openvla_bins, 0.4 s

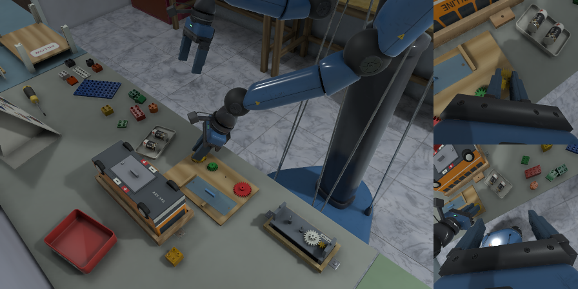R -82 -247 987, -29 83 47, -45 -55 70, 94. L -57 24 989, -51 61 61, -5 -73 68, 21. Base. Camera 1568, -4 -68 -73

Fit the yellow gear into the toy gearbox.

128 128 128 128 128 128 255 131 120 114 128 127 127 0 128 128 128
